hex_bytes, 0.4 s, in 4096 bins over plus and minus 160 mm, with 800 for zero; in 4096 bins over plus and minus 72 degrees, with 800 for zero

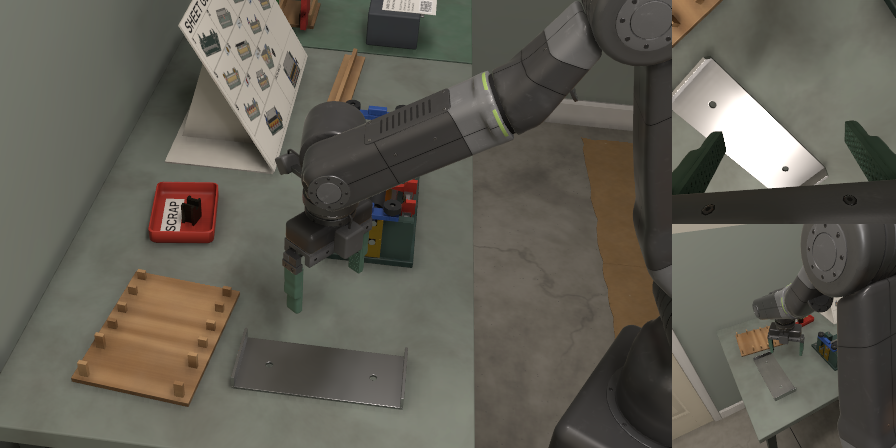R 27 798 864, 0 100 1, 71 -1 71, 104. Base. Camera 901, 3 63 78, 100 -5 0

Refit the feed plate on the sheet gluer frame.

62A5A68E18028044540EF800800800
